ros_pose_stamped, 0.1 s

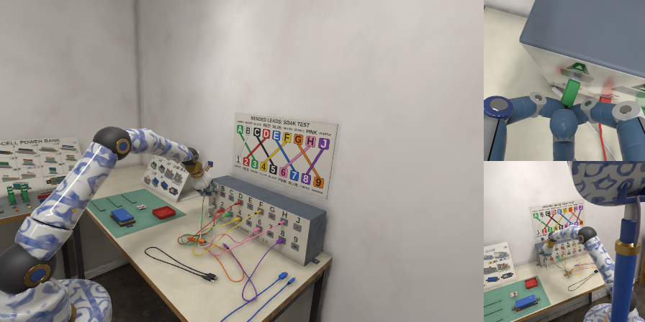R 719 175 124, 55 17 -82, -14 -95 -29, 9, tips 0 -9 132, 1 7 130, 18 -11 97. Base. Camera 30 -677 561, 70 67 -24, 70 -71 6
pose: {position: {x: 0.7190, y: 0.1752, z: 0.1238}, orientation: {x: -0.947, y: 0.108, z: -0.276, w: 0.122}}
gripper: {position: 0.0086}
thumb: {thumb_x: 0.0000, thumb_y: -0.0091, thumb_z: 0.1324}
index: {index_x: 0.0014, index_y: 0.0066, index_z: 0.1299}
middle: {middle_x: 0.0179, middle_y: -0.0108, middle_z: 0.0966}
base: {forward: 0.0000, left: 0.0000, turn_left: 0.000}

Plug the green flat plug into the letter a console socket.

pose: {position: {x: 0.7245, y: 0.1728, z: 0.1256}, orientation: {x: -0.946, y: 0.110, z: -0.278, w: 0.123}}
gripper: {position: 0.0000}
thumb: {thumb_x: 0.0000, thumb_y: -0.0048, thumb_z: 0.1294}
index: {index_x: -0.0015, index_y: -0.0021, index_z: 0.1259}
middle: {middle_x: 0.0178, middle_y: -0.0108, middle_z: 0.0968}
